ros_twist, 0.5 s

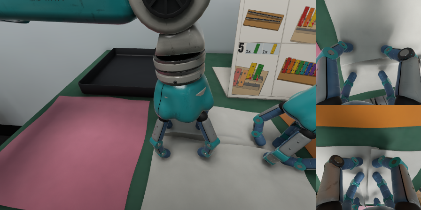R 306 -186 12, 2 17 -99, -67 74 11, 30, tips 0 -23 120, 18 0 119, 0 21 120, -21 0 120. L 320 -33 19, -1 -17 -99, 65 -75 12, 71, tips 0 39 123, 45 0 123, 0 -45 123, -38 0 123. Base. Head 4 40. Camera 161 6 226, 76 5 -64, 7 -100 0

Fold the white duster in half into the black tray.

right_twist: {linear: {x: 0.000, y: -0.005, z: -0.001}, angular: {x: 0.00, y: 0.00, z: 0.00}}
right_gripper: {position: 0.058}
right_thumb: {thumb_x: 0.000, thumb_y: -0.004, thumb_z: 0.002}
right_index: {index_x: 0.009, index_y: 0.000, index_z: 0.002}
right_middle: {middle_x: 0.000, middle_y: -0.002, middle_z: -0.001}
right_ring: {ring_x: 0.005, ring_y: 0.000, ring_z: -0.001}
left_twist: {linear: {x: 0.001, y: 0.006, z: 0.000}, angular: {x: 0.00, y: 0.00, z: 0.00}}
left_gripper: {position: 0.056}
left_thumb: {thumb_x: 0.000, thumb_y: -0.008, thumb_z: -0.001}
left_index: {index_x: -0.005, index_y: 0.000, index_z: 0.000}
left_middle: {middle_x: 0.000, middle_y: 0.003, middle_z: 0.000}
left_ring: {ring_x: 0.005, ring_y: 0.000, ring_z: 0.000}
cmd_vel: {linear: {x: 0.000, y: 0.000}, angular: {z: 0.000}}
head: {pan: 0.00, tilt: 0.00}
